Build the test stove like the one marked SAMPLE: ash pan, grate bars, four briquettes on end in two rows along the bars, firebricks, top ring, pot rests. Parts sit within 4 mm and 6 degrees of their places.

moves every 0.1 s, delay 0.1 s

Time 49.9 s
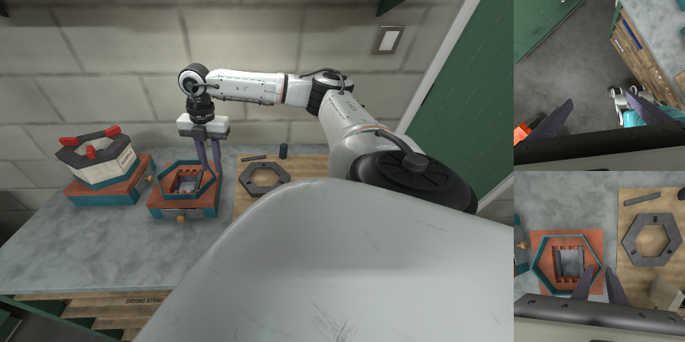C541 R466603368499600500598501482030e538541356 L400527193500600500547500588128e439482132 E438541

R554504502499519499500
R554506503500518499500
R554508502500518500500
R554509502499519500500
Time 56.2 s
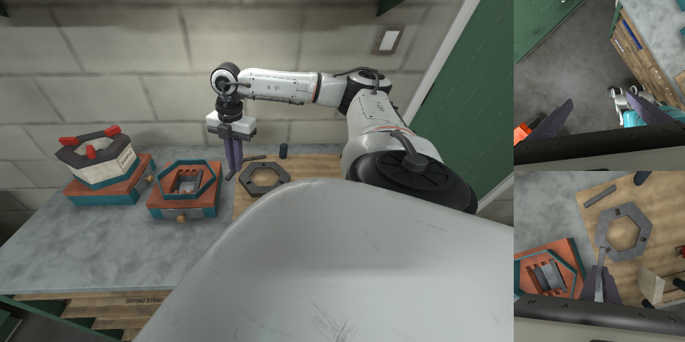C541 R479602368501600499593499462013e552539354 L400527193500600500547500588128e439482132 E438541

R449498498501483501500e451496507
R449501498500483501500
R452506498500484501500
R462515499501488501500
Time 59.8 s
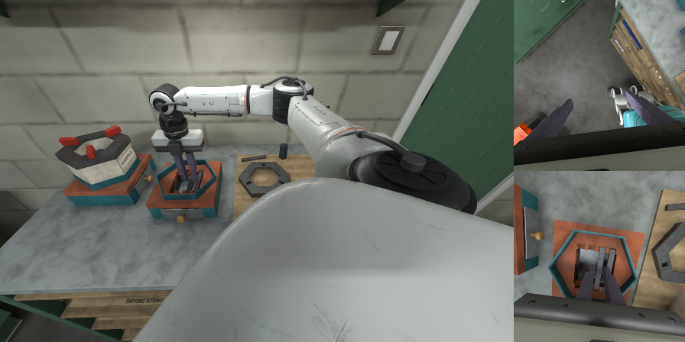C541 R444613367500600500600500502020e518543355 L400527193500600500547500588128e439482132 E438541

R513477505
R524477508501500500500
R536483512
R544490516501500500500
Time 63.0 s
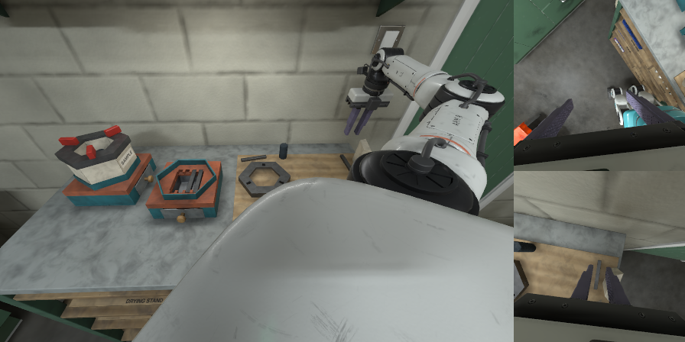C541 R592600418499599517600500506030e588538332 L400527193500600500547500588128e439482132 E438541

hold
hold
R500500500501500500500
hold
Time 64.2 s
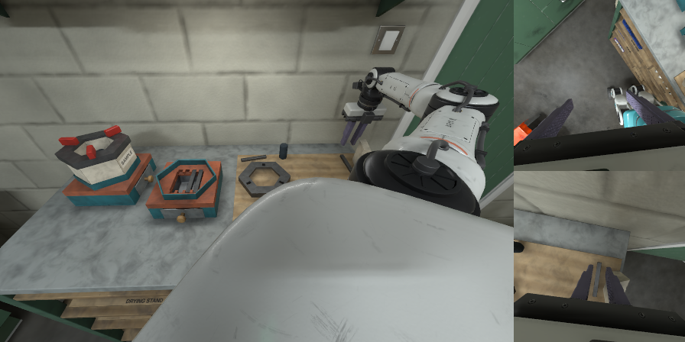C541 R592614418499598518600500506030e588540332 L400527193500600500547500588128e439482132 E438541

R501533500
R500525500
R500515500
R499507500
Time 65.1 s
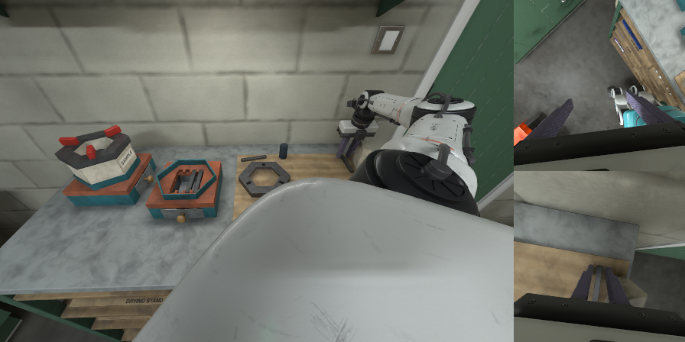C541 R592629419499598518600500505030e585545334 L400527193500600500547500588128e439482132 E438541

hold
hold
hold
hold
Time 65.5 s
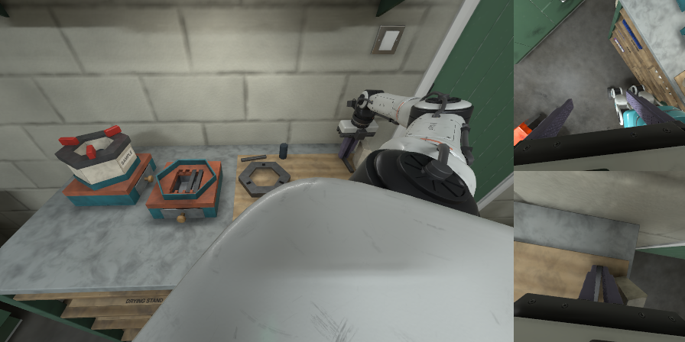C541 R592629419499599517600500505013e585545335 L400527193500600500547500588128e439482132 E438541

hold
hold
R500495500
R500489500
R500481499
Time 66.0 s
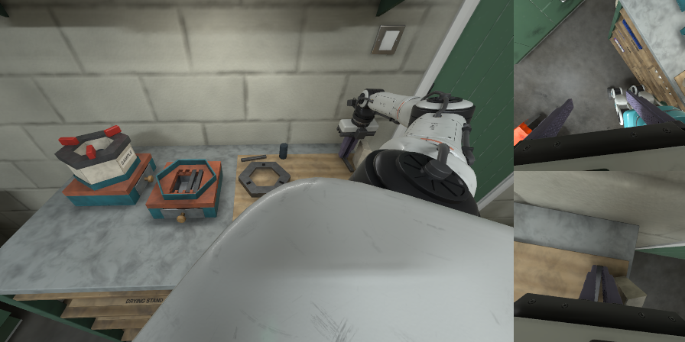C541 R592627419499599517600500505013e585545334 L400527193500600500547500588128e439482132 E438541

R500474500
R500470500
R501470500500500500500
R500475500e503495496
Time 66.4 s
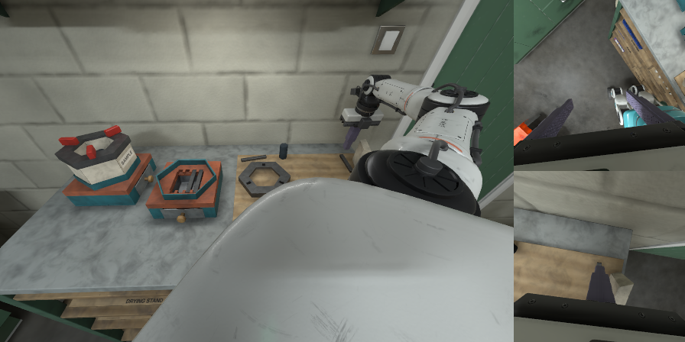C541 R592614419499599517600500505000e587540333 L400527193500600500547500588128e439482133 E438541

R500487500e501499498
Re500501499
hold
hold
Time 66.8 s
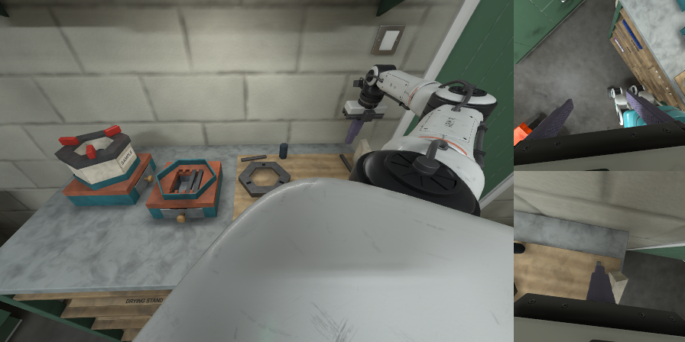C541 R592610419499599517600500505000e587540332 L400527193500600500547500588128e439482133 E438541

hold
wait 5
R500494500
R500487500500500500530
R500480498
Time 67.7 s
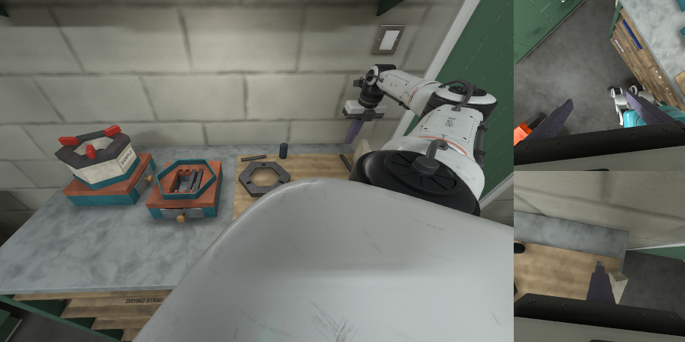C541 R592610419499599517600500505000e587540332 L400527193500600500547500588128e439482133 E438541

R500476495
R500481493
R500489493
R500495496
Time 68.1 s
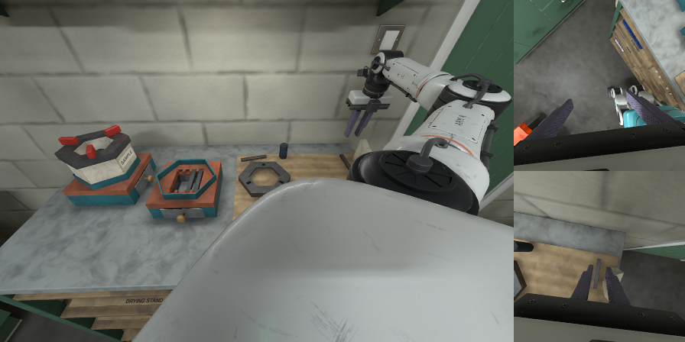C541 R592601417499599517600500505030e589537330 L400527193500600500547500588128e439482133 E438541

R500499498500499500500
hold
hold
hold
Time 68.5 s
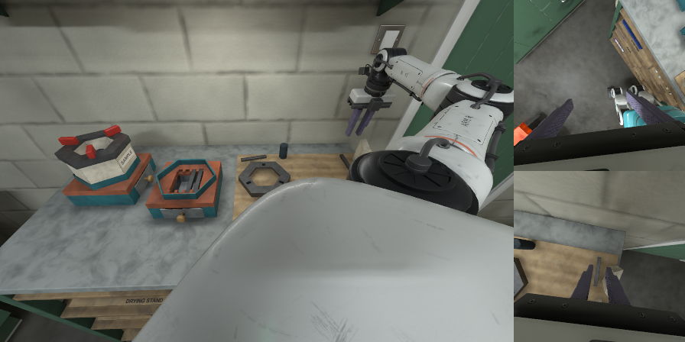C541 R592599416499598517600500506030e590537329 L400527193500600500547500588128e439482133 E438541

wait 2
R500508500
R500518500
R499530500e501511499 Le500500500
R500538500
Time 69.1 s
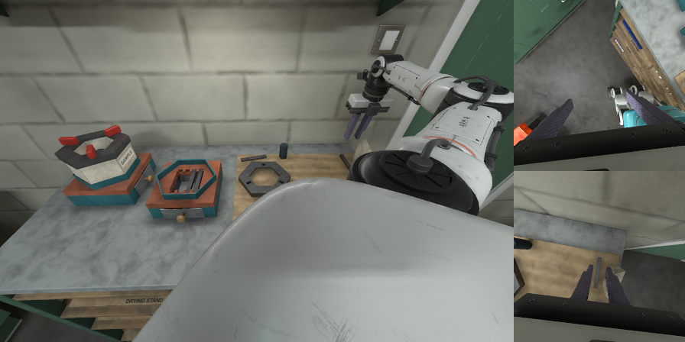C541 R592605416499599517600500506030e590538329 L400527193500600500547500588128e439482133 E438541

R500541501
R500540500
R500534500
R500525500
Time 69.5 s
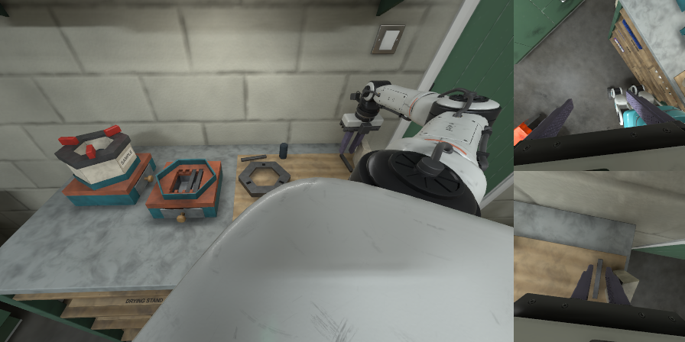C541 R592623416499599517600500506030e589543330 L400527193500600500547500588128e439482133 E438541

R500515500
R500507500
hold
R500501500
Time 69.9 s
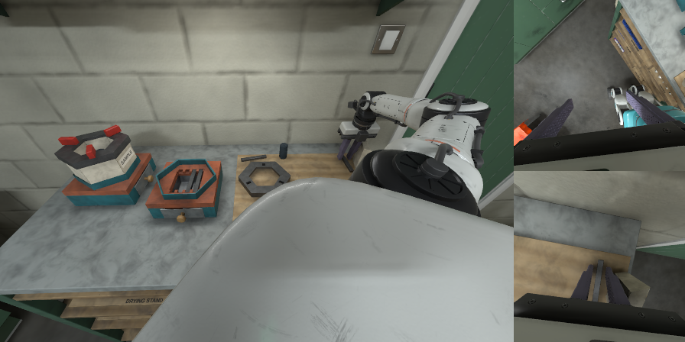C541 R592629416499598517600500506030e588544331 L400527193500600500547500588128e439482133 E438541

R500500500500501500470
hold
hold
hold
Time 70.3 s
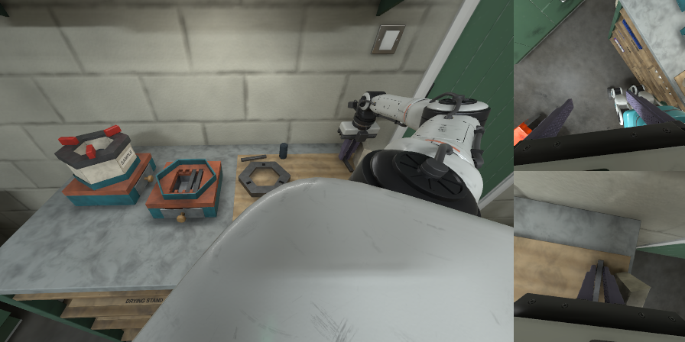C541 R592629416499598517600500505013e588544331 L400527193500600500547500588128e439482133 E438541

hold
hold
R500495500
R500489500e503502495
R500481499e504498495
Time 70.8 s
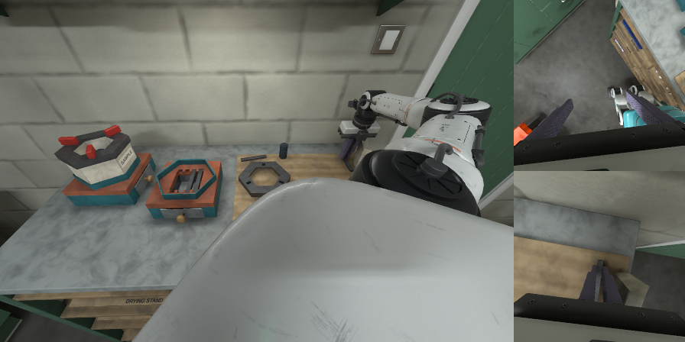C541 R592626416499598517600500505013e589545330 L400527193500600500547500588128e439482133 E438541

R500474500
R501470500
R500469500
R500469500
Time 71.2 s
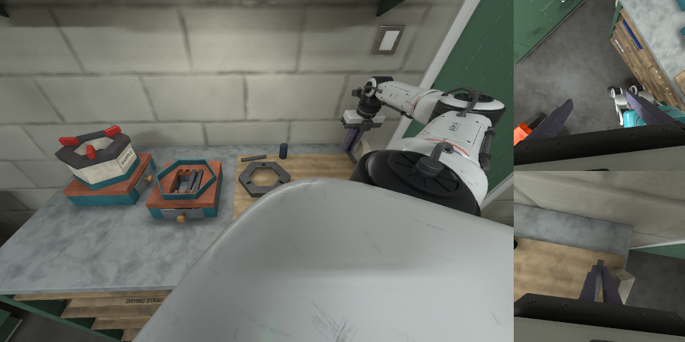C541 R592616416499598517600500505013e590542329 L400527193500600500547500588128e439482132 E438541

R499469500
R497470499
R494473498e501496499
R483480495
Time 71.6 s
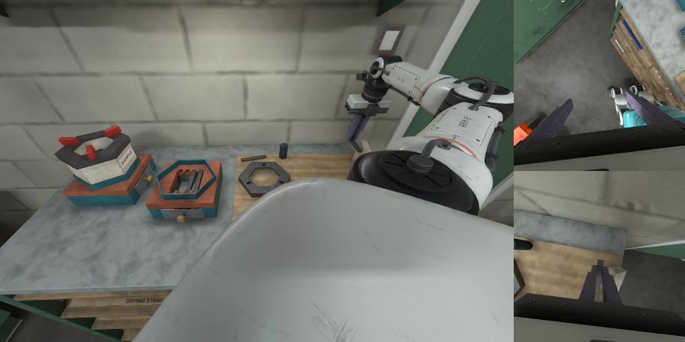C541 R591602415499598517600500505013e590538329 L400527193500600500547500588128e439482133 E438541

R469488492
R458495489
R450499487500500501500
R447501486e500502501
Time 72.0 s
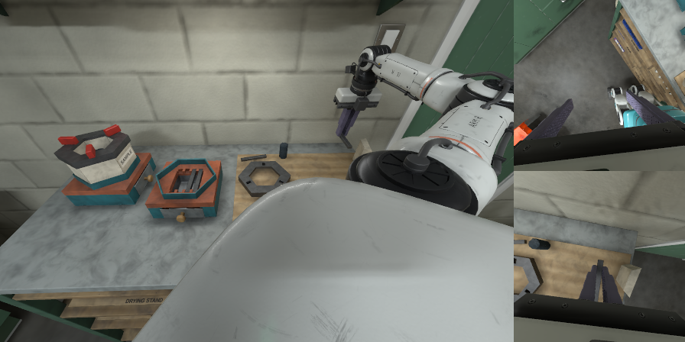C541 R576598412500598518600499505013e592536326 L400527193500600500547500588128e439482133 E438541

R447501485
R447501486
R448501486
R447500486
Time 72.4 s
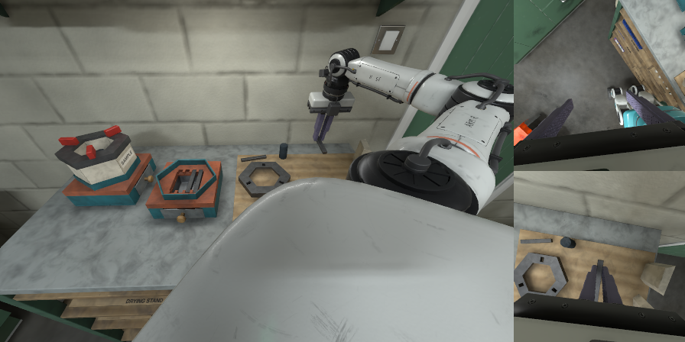C541 R553599405499598518600500505013e591536328 L400527193500600500547500588128e439482132 E438541

R448500486499501500500e486504516
R448500486
R447500486
R448501485
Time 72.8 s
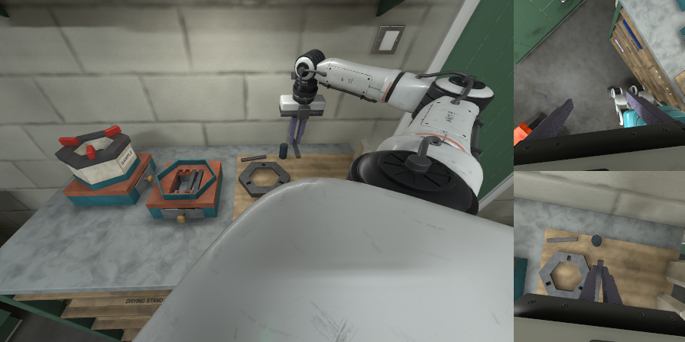C541 R527599399500598517600500504013e583537337 L400527193500600500547500588128e439482132 E438541

R448501486
R448500486500500501500
R447500486
R448501486
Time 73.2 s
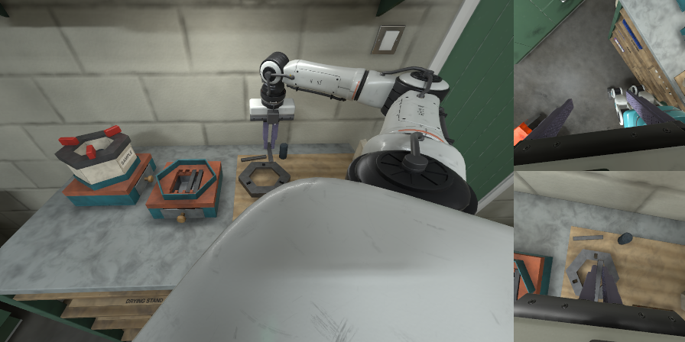C541 R507599393499598518600500504013e574537343 L400527193500600500547500588128e439482132 E438541

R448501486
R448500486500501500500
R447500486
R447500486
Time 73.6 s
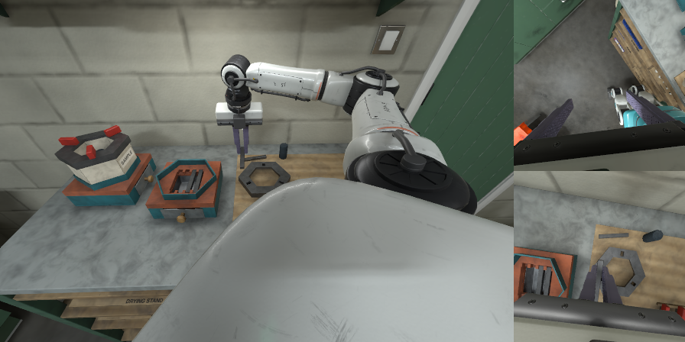C541 R483600387500598517600500503013e557539352 L400527193500600500547500588128e439482132 E438541

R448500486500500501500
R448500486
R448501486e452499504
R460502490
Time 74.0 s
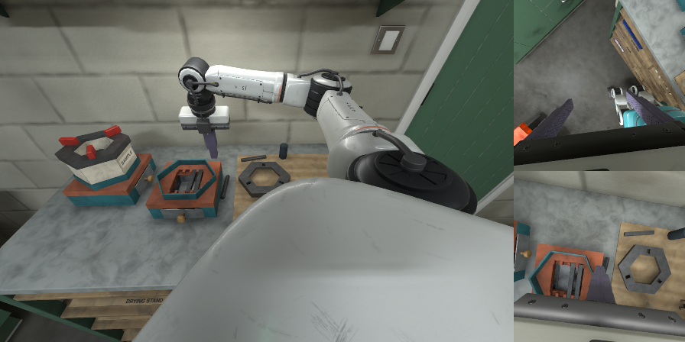C541 R460600381499599517600500503000e537541356 L400527193500600500547500588128e439482132 E438541

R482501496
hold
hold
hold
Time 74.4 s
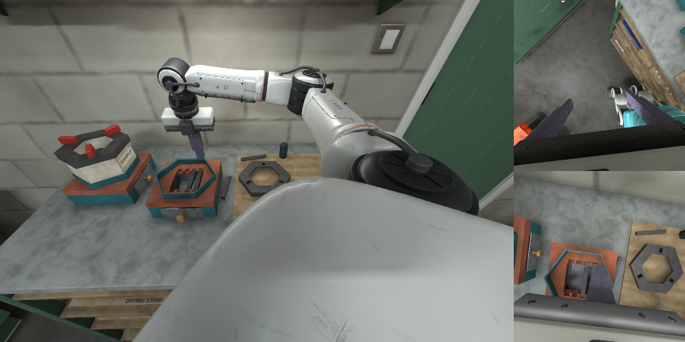C541 R453600379499598517600500503000e527540356 L400526193500600500547500588128e439482133 E438541

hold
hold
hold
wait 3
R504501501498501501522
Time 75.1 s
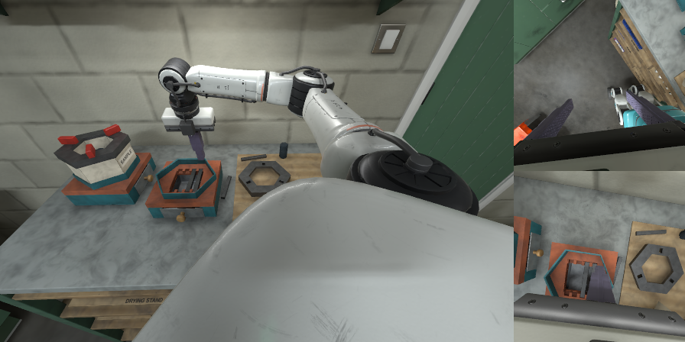C541 R453600379499598517600500503000e527540356 L400526193500600500547500588128e439482133 E438541

R509503502495501503500
R517505504492502505500
R523507506489503507500
R527509507487504508500
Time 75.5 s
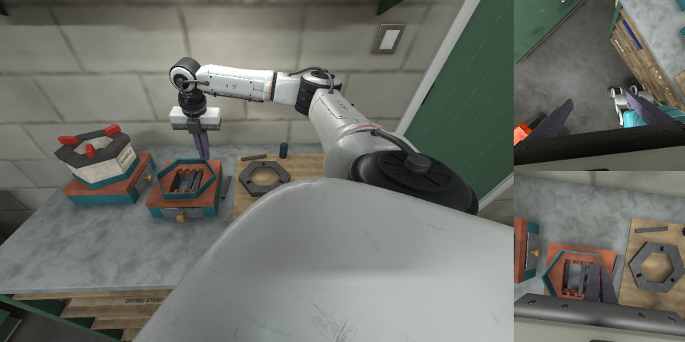C541 R457601380495599511600505501015e533540357 L400526193500600500547500588128e439482133 E438541

R528510508486504508500
R527513507486503508500
R524515506488503508500
R518513505491503506500
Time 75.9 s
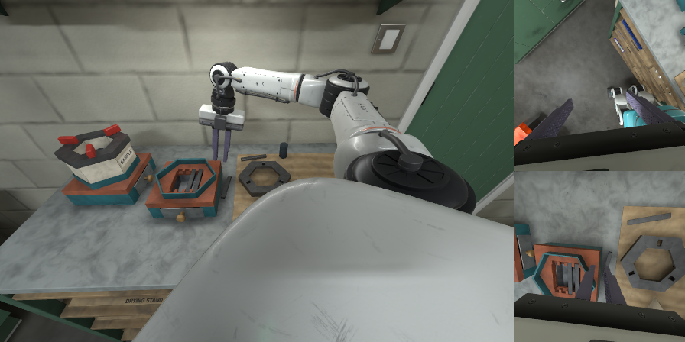C541 R469606383483598491598516493022e547541355 L400526193500600500547500588128e439482133 E438541

R512509503494502504500
R506505501
hold
hold
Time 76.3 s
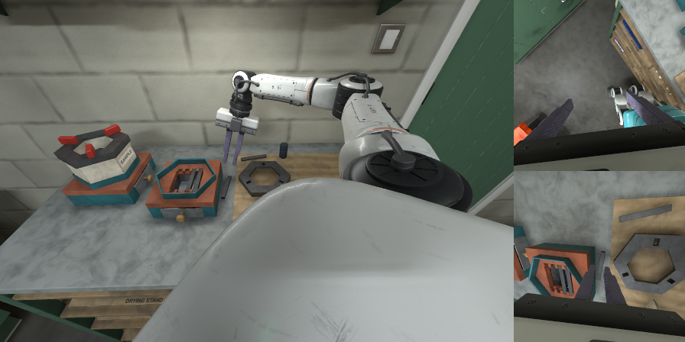C541 R474610385476595482597522488022e552542354 L400526193500600500547500588128e439482133 E438541

R500500500500500500500
hold
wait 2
R499506500
R498513499
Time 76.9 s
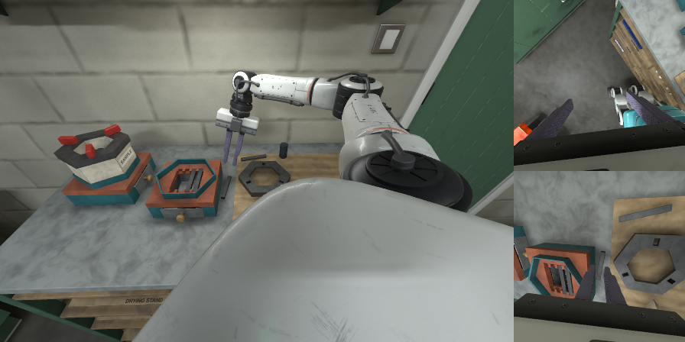C541 R474610385476595482597522488022e552542354 L400526193500600500547500588128e439482133 E438541

R497521499
R497527498
R496529498
R496528498
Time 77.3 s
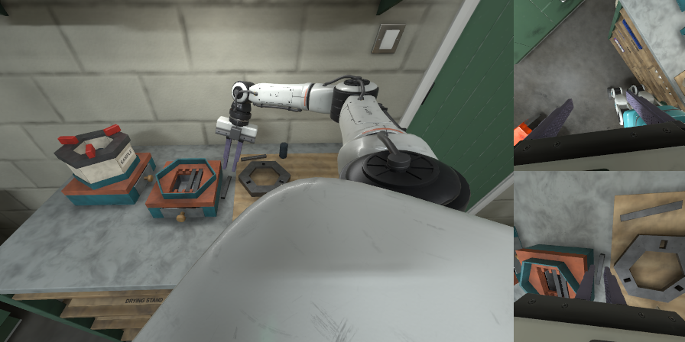C541 R473618384476595482597522488022e551543354 L400526193500600500547500588128e439482133 E438541

R496523497
R497517497
R498510499
R499505499
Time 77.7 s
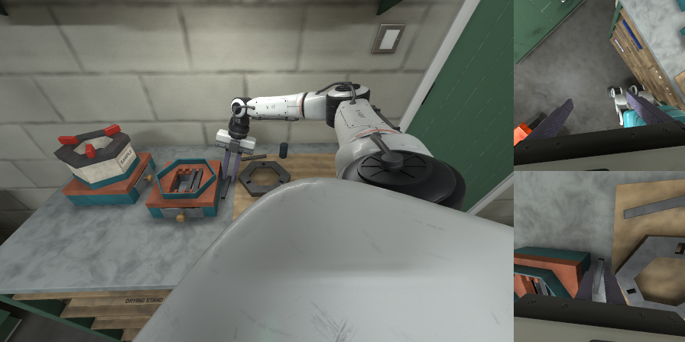C541 R472629383476595482597522488022e548546354 L400526193500600500547500588128e439482133 E438541

R499502499
hold
hold
R500500500500500500478
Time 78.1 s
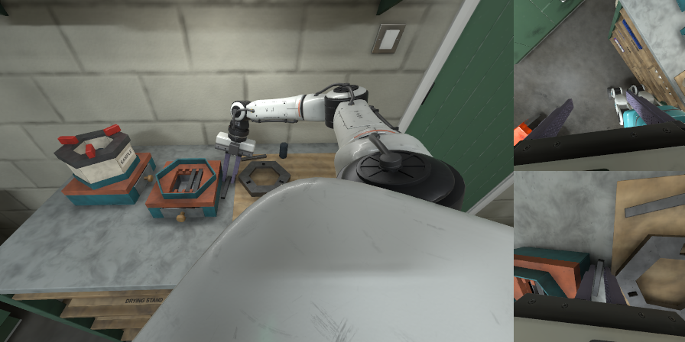C541 R471630383476595482597522488022e548546354 L400526193500600500547500588128e439482133 E438541

hold
hold
hold
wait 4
R501497501
